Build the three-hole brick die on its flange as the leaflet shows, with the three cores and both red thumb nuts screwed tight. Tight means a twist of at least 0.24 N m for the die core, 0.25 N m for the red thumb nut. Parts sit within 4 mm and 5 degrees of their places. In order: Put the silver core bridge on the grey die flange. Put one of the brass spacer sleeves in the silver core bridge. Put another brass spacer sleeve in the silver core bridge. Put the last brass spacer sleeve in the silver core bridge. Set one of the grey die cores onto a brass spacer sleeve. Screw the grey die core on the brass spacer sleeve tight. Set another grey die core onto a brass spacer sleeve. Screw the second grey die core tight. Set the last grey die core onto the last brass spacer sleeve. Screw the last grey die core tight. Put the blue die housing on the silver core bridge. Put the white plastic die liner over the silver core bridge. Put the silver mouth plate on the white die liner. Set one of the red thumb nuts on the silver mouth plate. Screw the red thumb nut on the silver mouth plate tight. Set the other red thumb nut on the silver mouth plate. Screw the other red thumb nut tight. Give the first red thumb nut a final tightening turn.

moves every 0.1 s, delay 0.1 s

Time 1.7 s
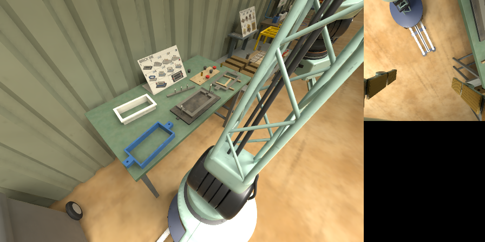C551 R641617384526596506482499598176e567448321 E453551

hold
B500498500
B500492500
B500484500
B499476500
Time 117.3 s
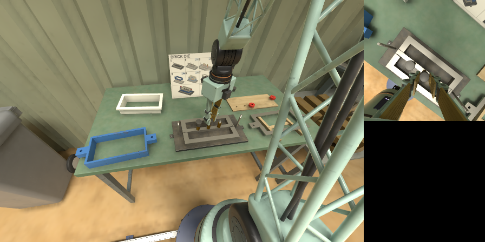C548 R539633373500600499587501550032e545449311 E489548

R500500502500541500500
R500501502500541500500
R500501501501541500500
R500501501501541500500
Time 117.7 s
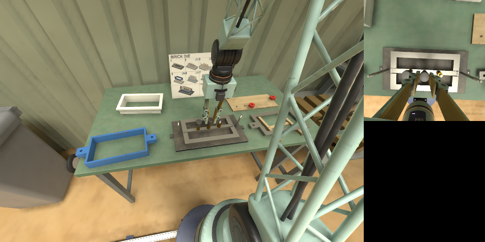C548 R539633373500600499600500491032e545449311 E489548

R500501501501541500500
R501501501500541501500
R501501501501541501500
R501501501501541500500
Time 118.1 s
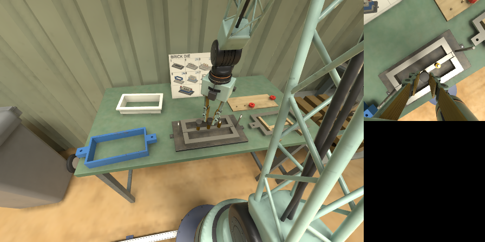C548 R539633373499600500576500435032e545449310 E489548

R501501501500541500500
R501501501500541500500
R501501501500541500500
R501501501500541499500
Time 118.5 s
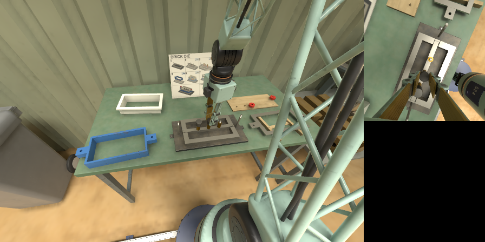C548 R539633373499600500524501403032e545449310 E489548

R501501501500541500500
R501501501500541500500
R501501500500541500500
R500501500500541500500
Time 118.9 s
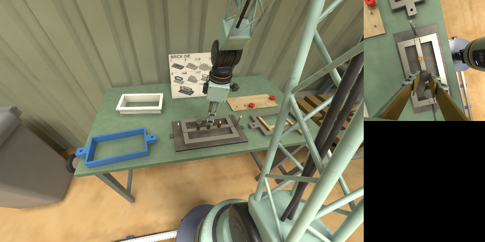C548 R539633373500600500464500407032e545449310 E489548

R500501500500541500500
R500501500500541500500
R500501500500541500500
R500501500500535500500
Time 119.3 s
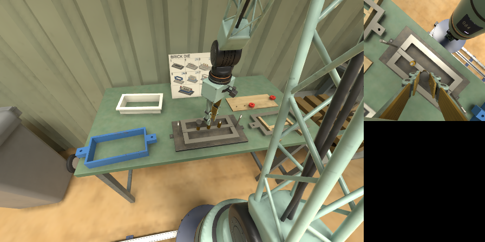C548 R539633373501600501416501445032e545449310 E489548

R500501500499519500500
hold
hold
R500501500500499500514
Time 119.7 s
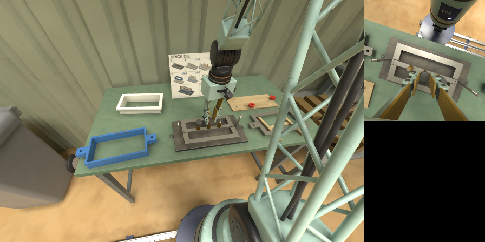C548 R539633373501600500405501467032e545449311 E489548

R500501500500496500500
R500501500500483501500
R500500500500468501500
R500499500500460500500
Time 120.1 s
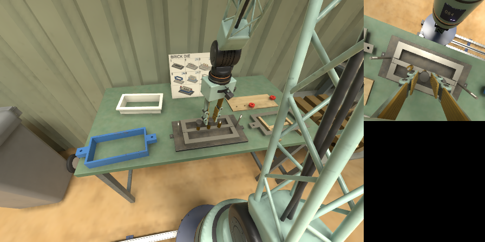C548 R539634373500600500412500452046e545449311 E489548

R500500500500459500500
R500500500500459500500
R500500500500459500500
R500500500500459500500
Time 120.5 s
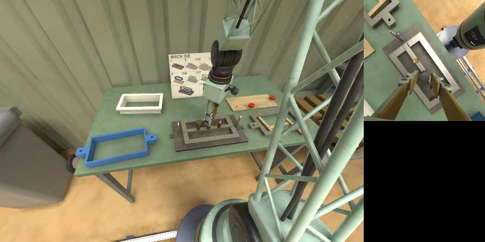C548 R539633373500600500456500410046e545449311 E489548

R500500500500459500500
R500500500500459500500
R500500500500459500500
R500500500500459500500
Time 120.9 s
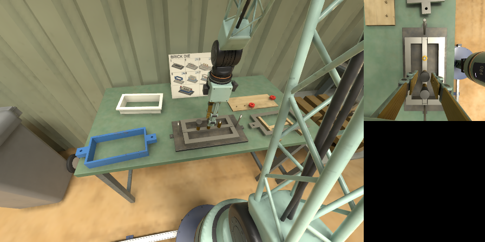C548 R539633373500600500517500401046e545449311 E489548

R500500500500460500500
R500500500500460500500
R500500500500459500500
R500500500500459500500
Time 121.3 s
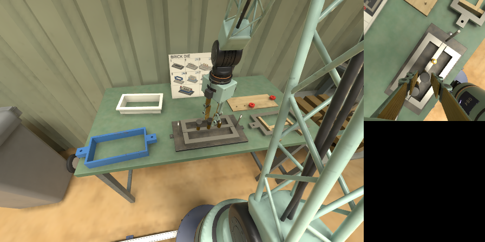C548 R539633373500600500570500429046e545449311 E489548

R500500500500459500500
R500500500500459500500
R500500500500459500500
R500500500500460500500
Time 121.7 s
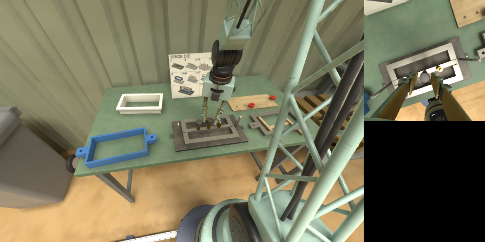C548 R539633373499600500599501483046e545449311 E489548

R500500500500460500500
R500500500500459500500
R500500500500459500500
R500500500500459500500
